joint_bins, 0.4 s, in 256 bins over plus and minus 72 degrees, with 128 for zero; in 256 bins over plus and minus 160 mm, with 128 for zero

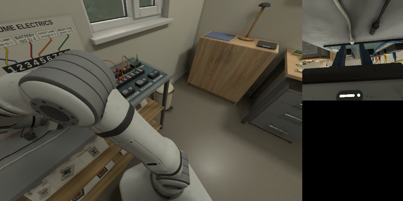R joints -57 24 97 -40 92 -46, 420 291 834, 31 -70 -64, 91 40 1, 30. Torso joints 212. Base. Camera -3 116 1245, 63 -29 -71, -42 -91 0

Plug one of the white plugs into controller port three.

129 129 132 127 124 130 69 128 128 128 128
